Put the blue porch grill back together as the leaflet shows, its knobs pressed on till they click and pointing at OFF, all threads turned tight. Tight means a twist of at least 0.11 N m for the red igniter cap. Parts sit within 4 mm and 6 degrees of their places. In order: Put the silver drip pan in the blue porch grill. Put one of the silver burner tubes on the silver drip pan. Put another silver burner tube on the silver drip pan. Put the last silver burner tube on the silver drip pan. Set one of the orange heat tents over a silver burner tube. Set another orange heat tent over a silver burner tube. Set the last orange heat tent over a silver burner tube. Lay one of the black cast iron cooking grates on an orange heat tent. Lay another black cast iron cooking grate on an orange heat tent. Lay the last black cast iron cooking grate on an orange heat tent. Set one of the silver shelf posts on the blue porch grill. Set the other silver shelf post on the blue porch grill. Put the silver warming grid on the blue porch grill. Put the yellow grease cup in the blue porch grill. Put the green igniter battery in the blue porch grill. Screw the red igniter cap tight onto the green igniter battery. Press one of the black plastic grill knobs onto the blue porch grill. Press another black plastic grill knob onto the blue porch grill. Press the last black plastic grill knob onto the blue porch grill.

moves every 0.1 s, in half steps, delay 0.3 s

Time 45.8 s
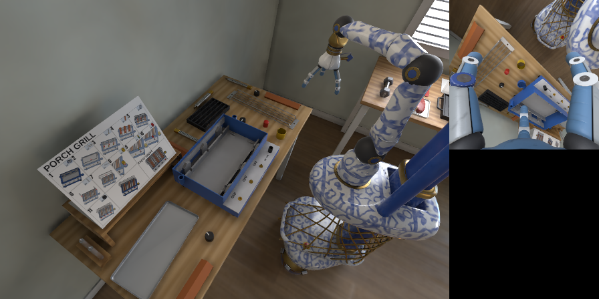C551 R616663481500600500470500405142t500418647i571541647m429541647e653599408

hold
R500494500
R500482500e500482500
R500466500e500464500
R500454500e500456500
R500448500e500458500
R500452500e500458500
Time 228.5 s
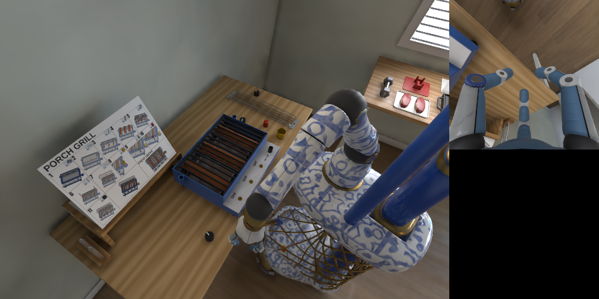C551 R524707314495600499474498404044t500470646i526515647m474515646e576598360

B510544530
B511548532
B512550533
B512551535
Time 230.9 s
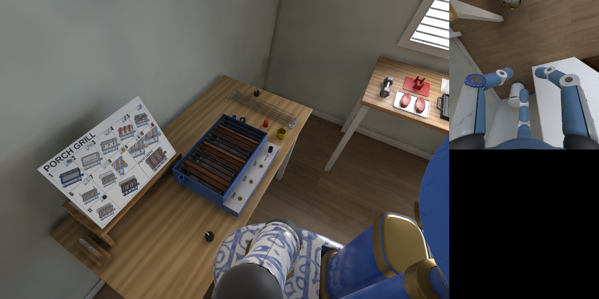C551 R488707194496600497523498403044t500470646i526515647m474515646e512598259

hold
hold
R481500525500510500500
R460498550501520503500
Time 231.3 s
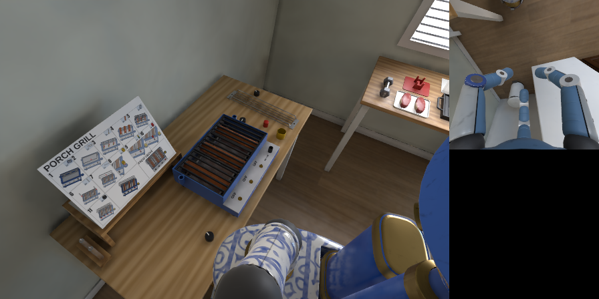C551 R488707194496600497523498403044t500470646i526515647m474515646e512598259

R441498575501528503500
R428498589501534503500
R423500598501538503500
R423500598500540504500
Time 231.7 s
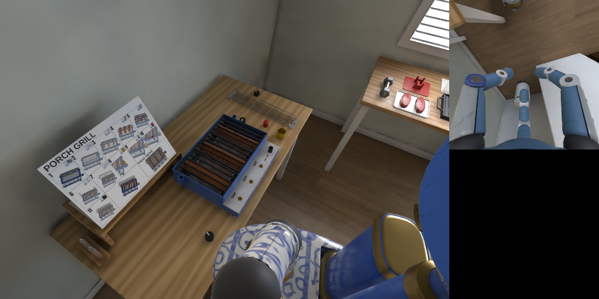C551 R482707201495600497513498401044t500470646i526515647m474515646e512596262

R423498598502540505500
R421498597503538503500
R421500597500538504500
R420500599500538504500
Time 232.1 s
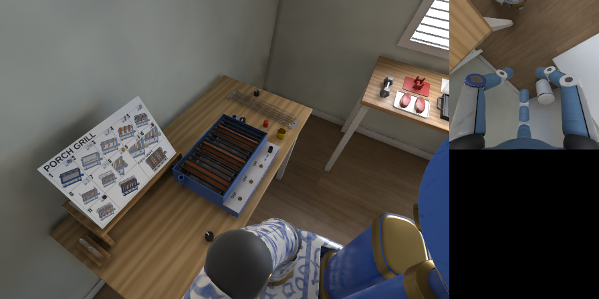C551 R463707224492600500481498402044t500470646i526515647m474515646e508592272

R423498596500538504500
R427498591500536504500
R438498576500530504500
R454500559500522504500
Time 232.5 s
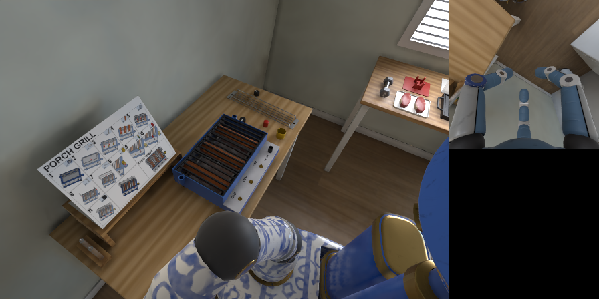C551 R445707245490599502454497411044t500470646i526515647m474515646e504592279

R460500550500520504500
R456498553500522504500
R446498568500528504500
R432500586500532506500
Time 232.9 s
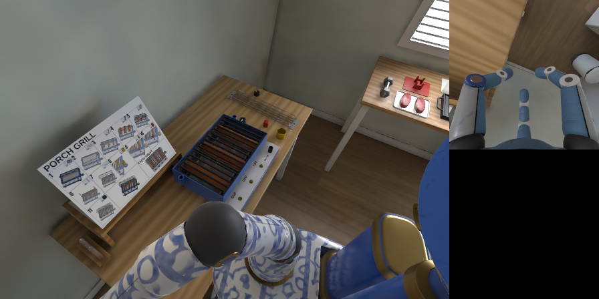C551 R434707259488599504438496422044t500470646i526515647m474515646e499593283

R423500596499536508500
R421500597499538508500e463526517
R421500597499538508500e458530517
R421498597499538508500e455532525
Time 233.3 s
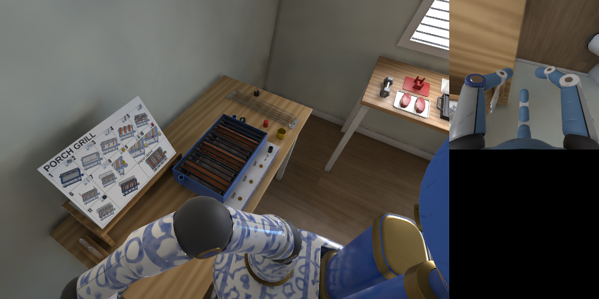C551 R419707277485599507422492438044t500470646i526515647m474515646e493597287

R422498600497538507500e455536529
R422500600496538509500
R421500597498538510500
R425500592498536510500
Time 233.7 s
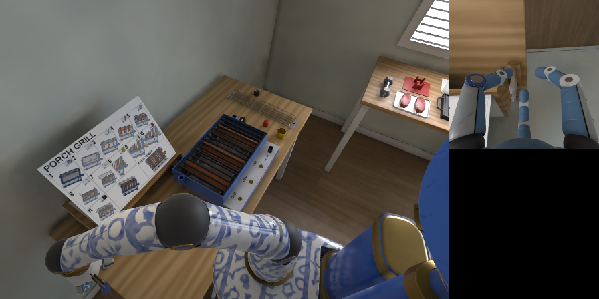C551 R402706298483598509408488464044t500470646i526515647m474515646e483604292

R441504573499528508500
R460506550500520506500
R476506527500512504500
R488504512
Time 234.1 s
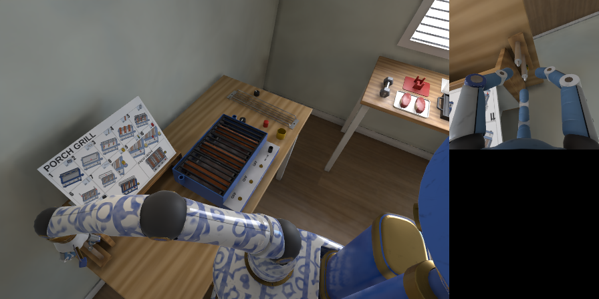C551 R386707317481597512402482489044t500470646i526515647m474515646e473615299

R496500505
hold
hold
hold
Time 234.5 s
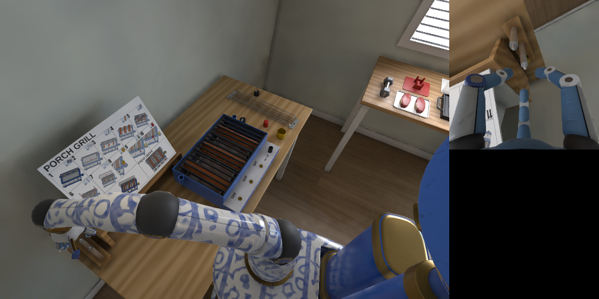C551 R383708321480597513402480494044t500470646i526515647m474515646e471619301

hold
R498520495498502499500
R493542491
R494560493500500500500
R499566497
R502568501
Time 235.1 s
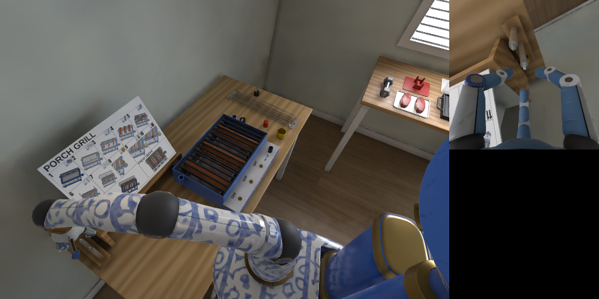C551 R382711321480597513402481495044t500470646i526515647m474515646e469621301

R500568500
R500560500
R500550500
R502528501
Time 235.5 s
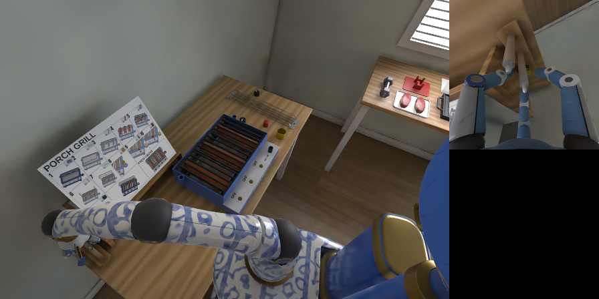C551 R382723320480597513402481494044t500470646i526515647m474515646e467627301

R500508500
hold
Rt500502500i497499500m502499500
Rt500504500i495497500m504498500
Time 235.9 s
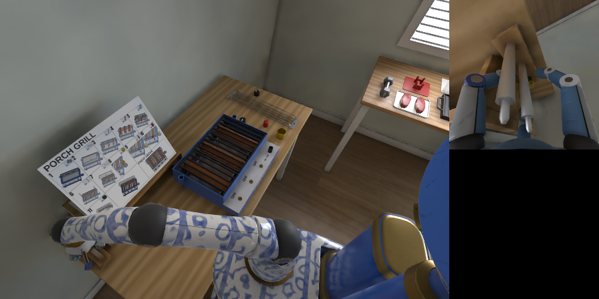C551 R382734320480597513402481494044t500470646i526515647m474515646e464632301

Rt500504500
Rt500504500i495497500m504498500
Rt500504500i495497500m504498500
Rt500504500i495497500m504498500
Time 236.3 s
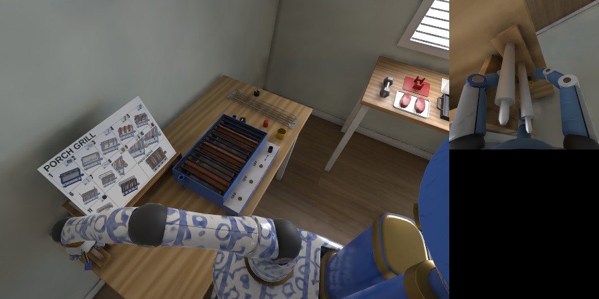C551 R382734320480597513402480494036t500473646i522513647m477513646e464632301

Rt500504500i495497499m504498500
Rt500504500i495497499m504497500
Rt500504500i495497500m504497500
Rt500504500m504497500
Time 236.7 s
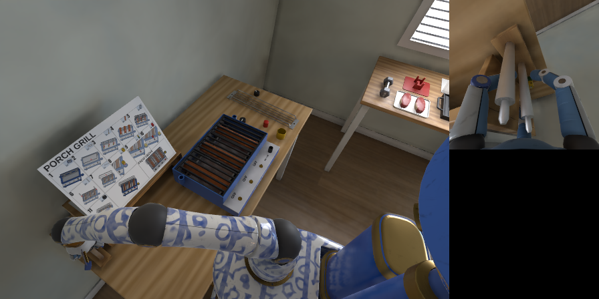C551 R382734320480597513402480494026t500478646i517510647m482511646e464632301

Rt500504500i496498500m504498500
Rt500504500i495498500m504498500
Rt500504500i495497500m504498500
Rt500502499i496498498m504498498
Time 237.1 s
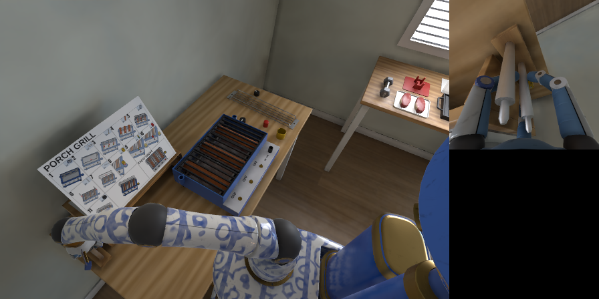C551 R382734320480597513402480494015t500483646i512507647m486508647e464632301

Rt500505497i492495494m509495495
Rt500509495i487492491m514492491
Rt500510495
hold
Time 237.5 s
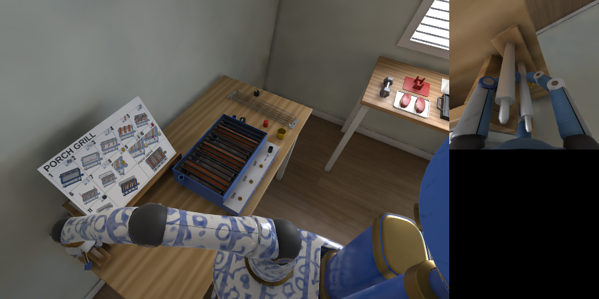C551 R382734320480597513402480494013t500484647i511506647m487508647e464632301

hold
R500470500m512493493
R500436500
R502404501
R502384501
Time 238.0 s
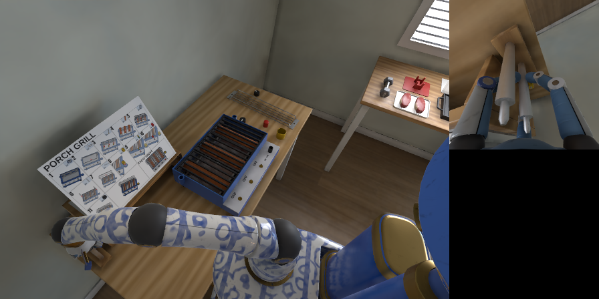C551 R382733320480597513402481494011t500485646i510505646m488507646e465631301

R500374500
R504374502
R518382514500504500500
R535394530500508500500
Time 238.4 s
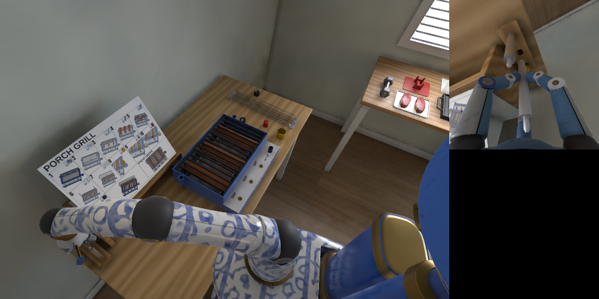C551 R382712320479597513402480494011t500485646i510505646m488507646e471619301

R561416551499514497500
R581438566499518497500
R590454574498520499500
R594466576499520497500
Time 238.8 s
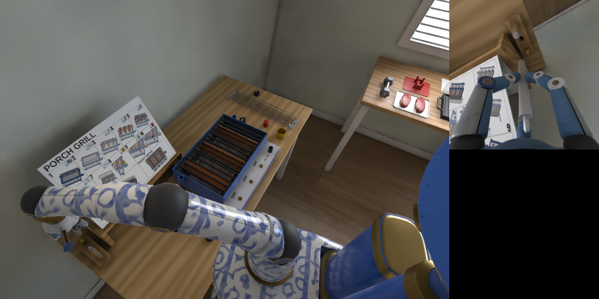C551 R387688324480597514402480498011t500485646i510505646m488507646e480607303

R596482577499520497500e556456510
R592496575501520498500
R578506563501518498500
R560512549499514497500
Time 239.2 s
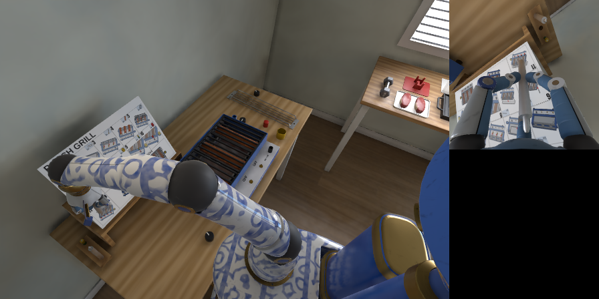C551 R407678341482597515403480512011t500485646i510505646m488507646e494594307

R550516540501512498500
R550518540501510498500
R564524550500514500500
R579530565500518500500
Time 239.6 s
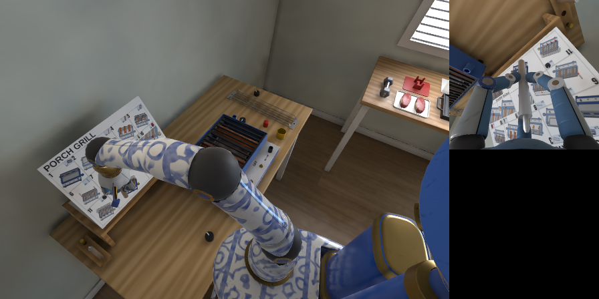C551 R422680353485597517405481524011t500485646i510505646m488507646e501590309

R589534572500518500500
R592534575501520498500
R592534575501520498500
R589534572500520500500
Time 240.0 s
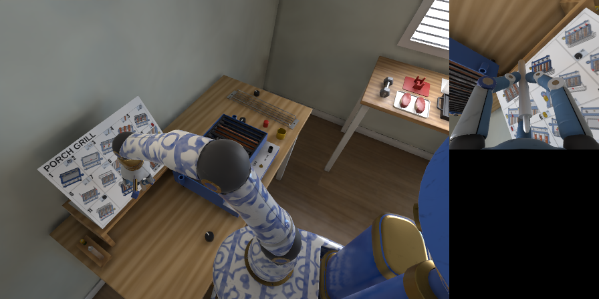C551 R437686366486597519408481534011t500485646i510505646m488507646e506588313

R574528557502516501500t500510495i487494492m511492493
R554520542503512499500
R529510523
R512504512500502500500
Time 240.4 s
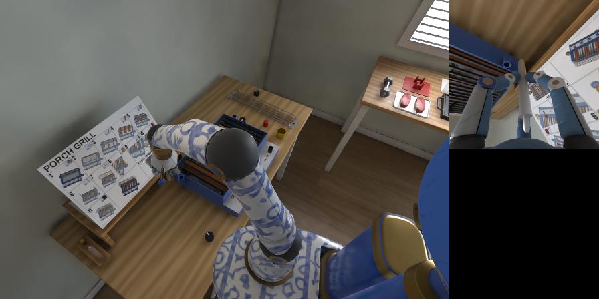C551 R456694382489597520414481547011t500485646i510505646m488507646e508587319

R505502504
R502500501
hold
hold
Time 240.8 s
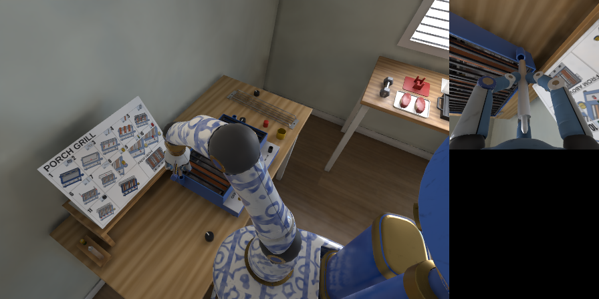C551 R462696386490597521416480550011t500485646i510506646m487506646e509587320

hold
R495504502494500493500i489493493
R491510505488502486500
R491522505491502490500
R497532501
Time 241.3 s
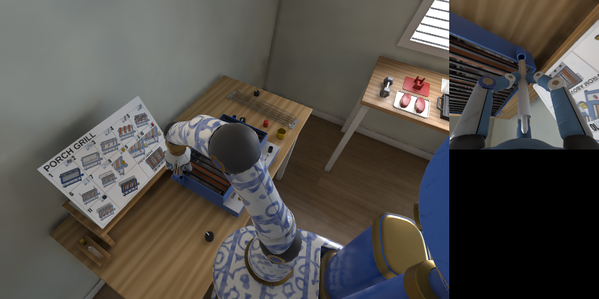C551 R462696386491597521416481551011t500485646i510505646m487506646e507588321

R501536498
R500538500
R499538502
R502534501
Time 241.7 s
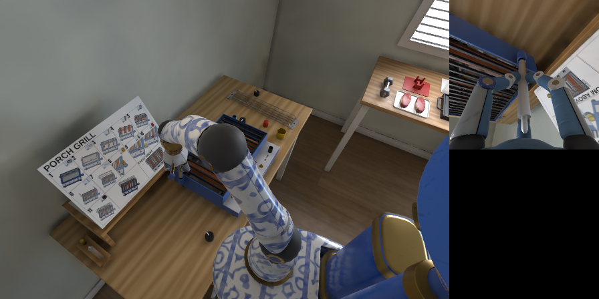C551 R461702387497599516415488552011t500485646i510505646m487506646e502592324

R503520499
R501508498
hold
R500502500498498499500
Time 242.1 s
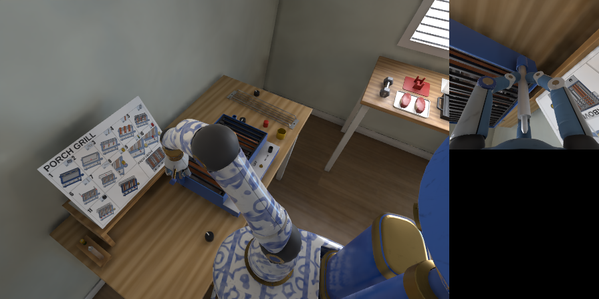C551 R461709387497599516415488552011t500485646i510505646m488506646e499594326

hold
Ri489493494m512494494
Rt500508496i492495495m509495495
Rt500503499i497498499m503498499
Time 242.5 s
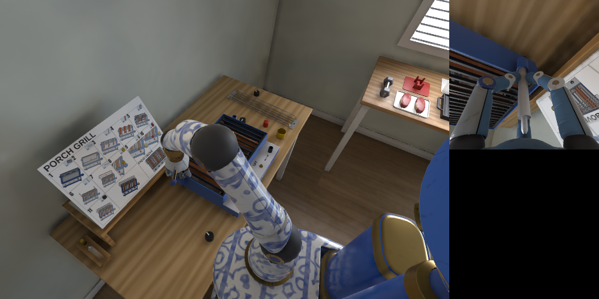C551 R461709387496599516415489551011t500485646i510505646m487506646e499594327

Rt500499500i501500500m499500500
Rt500498500i501500500m499500500
Rt500498500i502501500m499500500
Rt500498500i502501500m498501500
Rt500494500i506504500m495503500
Rt500490500i511506500m491505500
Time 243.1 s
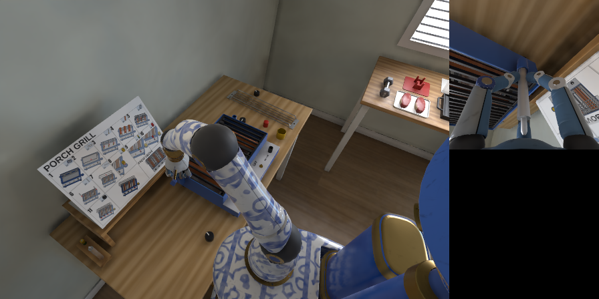C551 R461710387497599516415489551015t500483646i511506646m486507646e499594327

Rt500493500i510506500m493505500
Rt500496500
hold
hold
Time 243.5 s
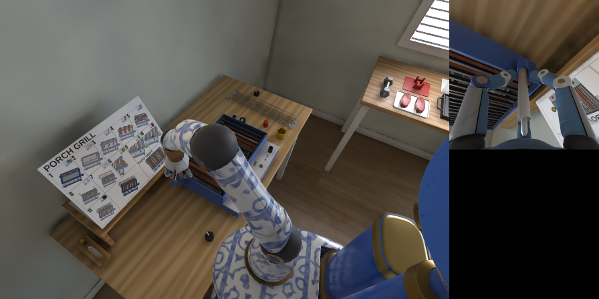C551 R461710387497599516415489551033t500474646i520511646m479512646e499594327

hold
hold
hold
R471496486498496499500t500497500i503502500m497502500
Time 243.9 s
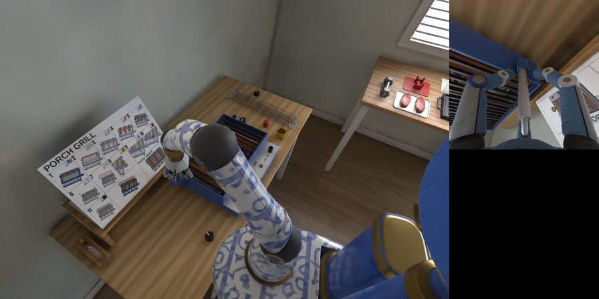C551 R461710387496599516415489551037t500473646i523513646m477513646e499594327

R439492470499488497500
R412488457497482497500
R397486444497478497500
R398484432495476496500
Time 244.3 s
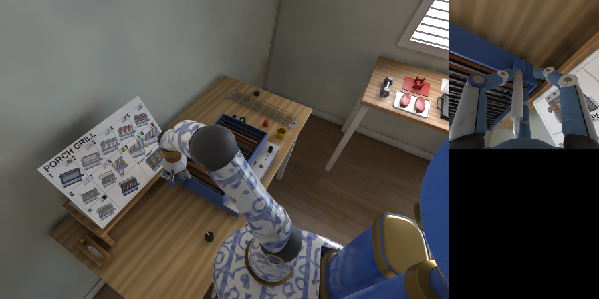C551 R457709385496599515414490550040t500472646i524514646m476514646e498595326

R410486424495476496500e467518469
R434488434496480498500
R457490443496484498500
R465490444496484498500
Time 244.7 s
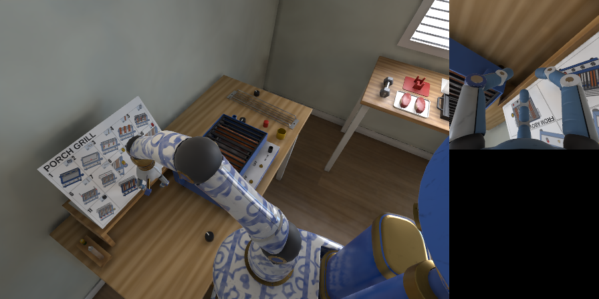C551 R434706369498599511406494533044t500470646i526515646m474515646e489600320

R460490434496482498500
R445486419496478498500
R431484404495472496500
R422484401493470495500
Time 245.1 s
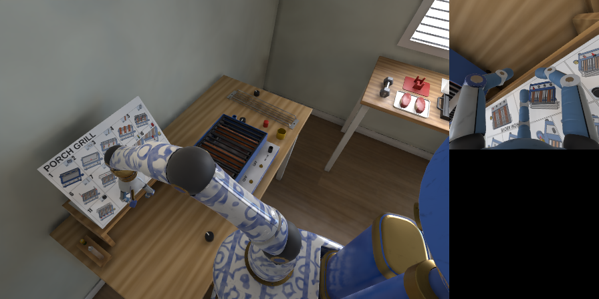C551 R425703356498600509402496520044t500470646i526515646m474515646e487600315

R417484403493472497500
R414484406494472500500
R412488409494472500500
R421502419494474500500
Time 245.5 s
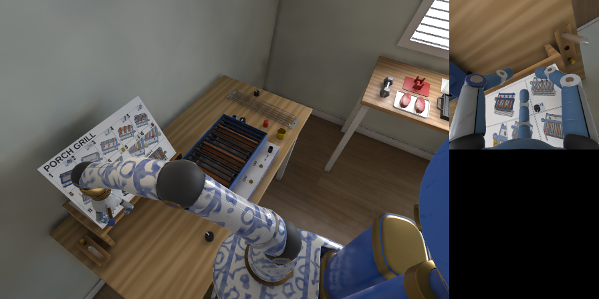C551 R409700335500600505400500500044t500470646i526515646m474515646e481606309

R433520433496480500500
R460540462497488501500
R486550488
R499538502
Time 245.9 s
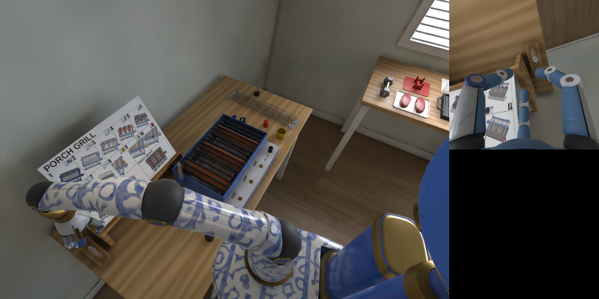C551 R392700317501600501402501481044t500470646i526515646m474515646e471619306

R502518501
R500506500
R500502500
hold
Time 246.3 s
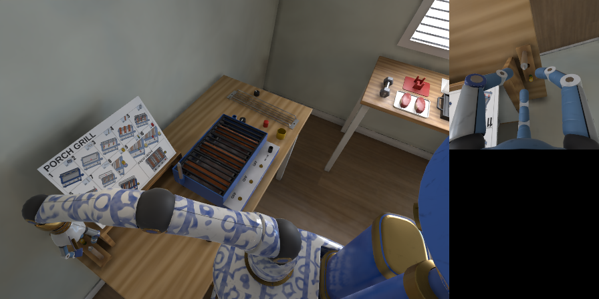C551 R391708315501600500402501479044t500470646i526515646m474515646e468624306

hold
hold
R506528496498498499500
R510558491
R507578494
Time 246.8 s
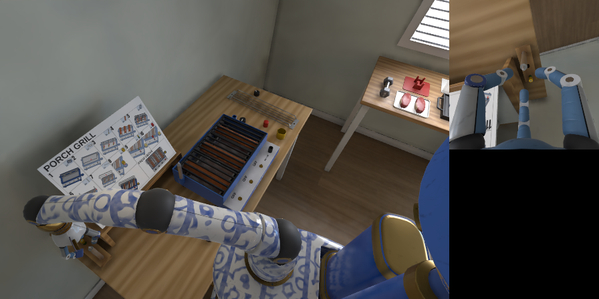C551 R390708315500600500402500479044t500470646i526515646m474515646e468624306

R503584497
R502582501
R500570500
R500540500
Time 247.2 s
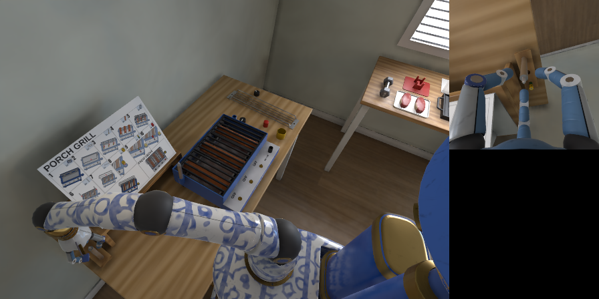C551 R392721314501600500402501478044t500470646i526515646m474515646e466629305

R500514500
hold
Rt500502500i499499500m502499500
Rt500504500i497498500m504498500
